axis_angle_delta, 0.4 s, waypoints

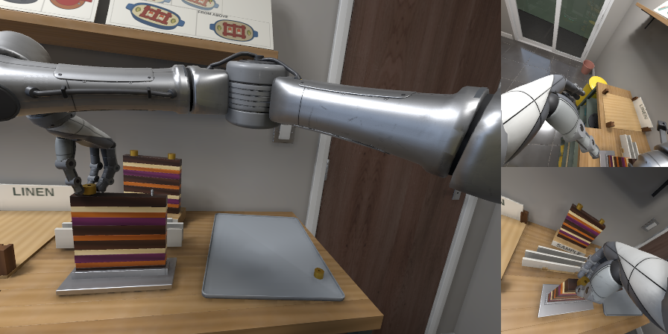R 743 -24 217, -1 0 -100, 45 -89 0, 16, tips 16 34 134, 25 64 135, 6 68 135, -11 61 131. L 574 230 371, 64 -49 -59, -36 -87 33, 104, tips 9 10 133, 25 -112 135, 7 -113 135, -11 -113 131. Base. Camera 195 89 386, 66 -72 -21, -72 -69 9

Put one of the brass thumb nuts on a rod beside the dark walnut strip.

right position: 0.0 0.0 0.0; rotation: 0.01 0.02 1.00 6.3; gripper: 1.9; thumb: 0.0 -0.1 0.0; index: 0.0 0.3 0.0; middle: 0.0 0.2 0.0; ring: 0.0 0.3 0.0
left position: 0.1 0.0 0.0; rotation: 0.91 -0.32 -0.25 0.1
base: 0.0 0.0 0.0
